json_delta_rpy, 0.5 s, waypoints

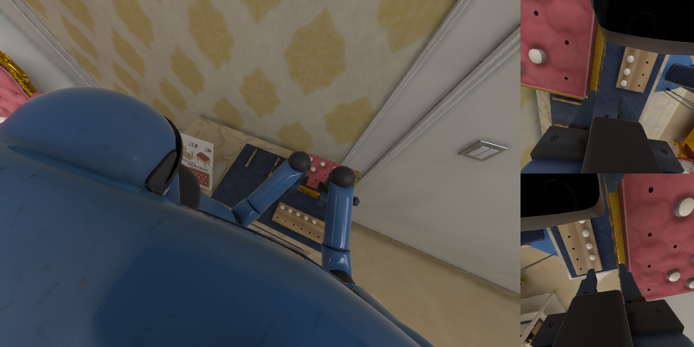R 467 -43 226, 7 2 -100, 99 14 7, 42. L 449 84 226, 11 -3 -99, -98 -14 -10, 42. Base. Camera 93 15 941, 40 29 -87, 57 -82 -1

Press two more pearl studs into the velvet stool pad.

{"right": {"position": {"x": -48.5, "y": 8.1, "z": -121.4}, "rotation": {"roll": -1.4, "pitch": 4.1, "yaw": -0.1}}, "left": {"position": {"x": -49.9, "y": 12.1, "z": -122.3}, "rotation": {"roll": 1.8, "pitch": 6.0, "yaw": 0.1}}, "base": {"forward": 0.3, "left": -0.1, "turn_left": 0.0}}
